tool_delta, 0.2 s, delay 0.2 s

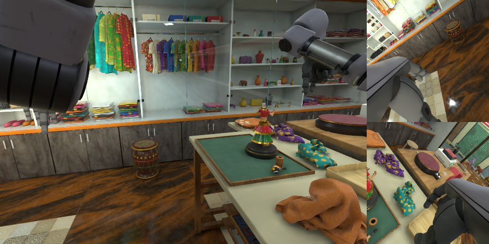R 456 74 690, 1 100 -1, 82 0 57, 32, tips 15 14 124, 23 78 125, 5 43 74, -11 40 66, -27 38 60. L -420 149 561, 0 100 0, 45 0 -89, 96, tips 15 12 123, 26 -105 124, 5 -106 125, -16 -106 122, -40 -102 103. Base. Camera 440, -1 26 97, 100 3 0

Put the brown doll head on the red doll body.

R504497506499499498499t500501500i500500500m500500500r500501500l500500500 L500501500500500500500 B500500500
